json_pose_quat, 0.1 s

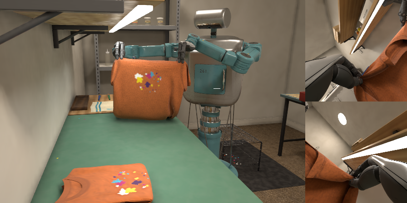R 683 -349 333, 77 36 -53, 48 23 85, 0, tips 17 36 125, 23 52 126, 3 50 125. L 594 -73 321, 62 3 -79, -79 -4 -62, 0, tips 15 -37 125, 21 -52 126, 5 -49 125. Base. Camera 1740 232 414, -90 -35 -24, -36 93 0
{"right": {"position": [0.683, -0.349, 0.333], "rotation": [0.260, 0.465, 0.741, 0.409], "gripper": 0.000, "thumb": [0.017, 0.036, 0.125], "index": [0.023, 0.052, 0.126], "middle": [0.003, 0.050, 0.125]}, "left": {"position": [0.594, -0.073, 0.321], "rotation": [0.236, -0.684, 0.652, -0.225], "gripper": 0.000, "thumb": [0.015, -0.037, 0.125], "index": [0.021, -0.052, 0.126], "middle": [0.005, -0.049, 0.125]}, "base": [0.000, 0.000, 0.000]}

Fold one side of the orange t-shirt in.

{"right": {"position": [0.683, -0.349, 0.332], "thumb": [0.019, 0.069, 0.110], "index": [0.018, 0.030, 0.116], "middle": [0.005, 0.041, 0.120]}, "left": {"position": [0.595, -0.073, 0.320], "rotation": [0.236, -0.685, 0.652, -0.225], "thumb": [0.019, -0.069, 0.110], "index": [0.019, -0.031, 0.116], "middle": [0.005, -0.039, 0.119]}}
